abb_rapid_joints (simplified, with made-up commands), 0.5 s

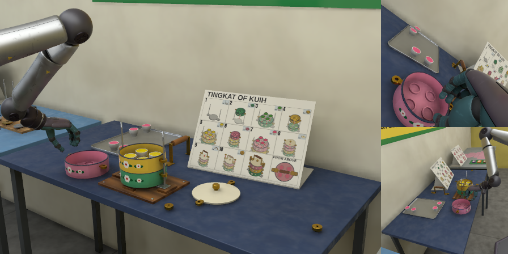R joints 23 78 39 128 20 -83 -36, 463 71 122, 29 -7 -95, 94 -18 30, 26, tips 15 26 124, 21 67 125, 4 67 125, -12 68 122, -28 70 109. Torso joints 835. Base. Camera -484 -1198 659, 76 58 -30, 61 -80 -1
MoveAbsJ [22.6,78.1,38.6,127.5,19.7,-82.7,-36.5], v10, fine, tool0;
g_MoveTo 25.8;
Set_thumb [15.0,26.4,124.5];
Set_index [20.7,67.2,125.0];
Set_middle [4.3,67.2,124.8];
Set_ring [-12.2,67.8,121.5];
Set_little [-27.7,70.1,109.2];
Set_torso [835.2];
Set_base [0.0,0.0,0.0];

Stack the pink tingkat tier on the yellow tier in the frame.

MoveAbsJ [18.7,85.0,35.3,121.3,15.5,-83.0,-34.5], v100, fine, tool0;
g_MoveTo 25.3;
Set_thumb [15.2,26.5,123.9];
Set_middle [4.3,67.3,125.2];
Set_ring [-12.2,68.0,121.6];
Set_little [-27.6,70.4,109.1];
Set_base [-0.1,0.0,0.0];
